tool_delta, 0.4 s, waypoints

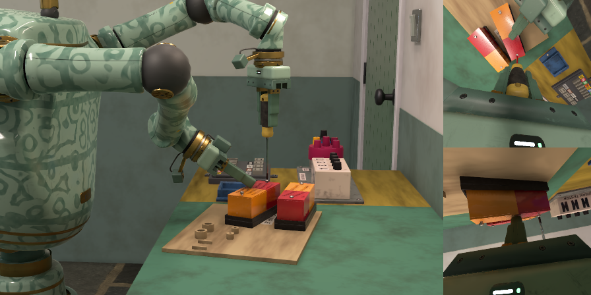R 60 326 1423, 83 56 1, -1 0 100, 0. L 103 199 1474, 1 100 0, -46 0 89, 31. Base. Camera 414, 0 17 98, 100 0 0

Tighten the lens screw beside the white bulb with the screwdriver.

R506499504500503498500 L500498508500501515490 B500500500
